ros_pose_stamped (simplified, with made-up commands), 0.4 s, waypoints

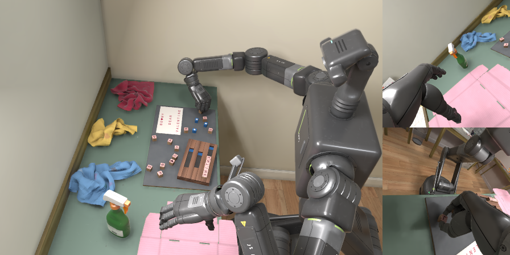R 459 -368 30, 0 -1 -100, -87 49 0, 6, tips 15 31 124, 16 61 125, 7 43 74, -10 41 66, -21 39 59. L 377 349 276, 0 0 -100, -100 0 0, 96, tips 15 12 123, 21 -106 124, 4 -106 125, -13 -107 122, -28 -104 102. Base. Camera 337 762 1014, 10 -71 -70, -97 -22 8
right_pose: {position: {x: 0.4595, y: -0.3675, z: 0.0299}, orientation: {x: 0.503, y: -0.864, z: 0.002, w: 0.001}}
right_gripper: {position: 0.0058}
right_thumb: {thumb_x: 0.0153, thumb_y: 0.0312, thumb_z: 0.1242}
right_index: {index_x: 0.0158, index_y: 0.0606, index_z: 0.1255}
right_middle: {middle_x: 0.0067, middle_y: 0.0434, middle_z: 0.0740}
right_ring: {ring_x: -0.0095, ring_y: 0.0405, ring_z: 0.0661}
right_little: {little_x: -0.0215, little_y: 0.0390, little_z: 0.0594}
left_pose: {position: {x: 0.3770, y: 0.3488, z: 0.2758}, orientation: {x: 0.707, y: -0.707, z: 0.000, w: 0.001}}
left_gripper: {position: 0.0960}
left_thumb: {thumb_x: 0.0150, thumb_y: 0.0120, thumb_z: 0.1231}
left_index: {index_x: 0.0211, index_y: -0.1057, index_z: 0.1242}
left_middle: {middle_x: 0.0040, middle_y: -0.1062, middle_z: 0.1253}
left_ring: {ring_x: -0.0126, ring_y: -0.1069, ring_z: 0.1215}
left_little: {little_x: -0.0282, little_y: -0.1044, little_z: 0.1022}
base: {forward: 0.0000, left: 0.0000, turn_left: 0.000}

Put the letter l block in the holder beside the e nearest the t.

right_pose: {position: {x: 0.4594, y: -0.3676, z: 0.0367}, orientation: {x: 0.503, y: -0.864, z: 0.002, w: 0.001}}
right_gripper: {position: 0.0000}
right_thumb: {thumb_x: 0.0163, thumb_y: 0.0442, thumb_z: 0.1202}
right_index: {index_x: 0.0178, index_y: 0.0486, index_z: 0.1215}
right_middle: {middle_x: 0.0067, middle_y: 0.0434, middle_z: 0.0687}
right_ring: {ring_x: -0.0105, ring_y: 0.0405, ring_z: 0.0608}
right_little: {little_x: -0.0200, little_y: 0.0390, little_z: 0.0553}
left_pose: {position: {x: 0.3772, y: 0.3488, z: 0.2758}, orientation: {x: 0.707, y: -0.707, z: 0.000, w: 0.001}}
base: {forward: -0.0001, left: -0.0003, turn_left: 0.000}
